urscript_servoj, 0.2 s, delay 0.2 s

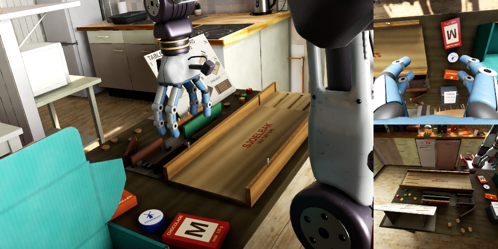R joints 18 -1 117 0 65 -105, 665 -120 241, 0 0 -100, 5 100 0, 99, tips 18 -58 147, 18 57 147, -18 57 147, -18 -57 147. Torso joints 362. Base. Camera 216 468 543, 56 -73 -39, -82 -56 -12
servoj([0.3158, -0.0240, 2.0379, 0.0003, 1.1316, -1.8355])
rq_move(55)
set_thumb([0.018, -0.058, 0.147])
set_index([0.018, 0.057, 0.147])
set_middle([-0.018, 0.057, 0.147])
set_ring([-0.018, -0.057, 0.147])
set_torso([0.362])
set_base([0.000, 0.000, 0.0000])

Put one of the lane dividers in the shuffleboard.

servoj([0.3290, 0.1289, 1.9093, 0.0012, 1.1022, -1.6993])
rq_move(109)
set_thumb([0.018, -0.048, 0.147])
set_index([0.018, 0.039, 0.147])
set_middle([-0.018, 0.039, 0.147])
set_ring([-0.018, -0.039, 0.147])
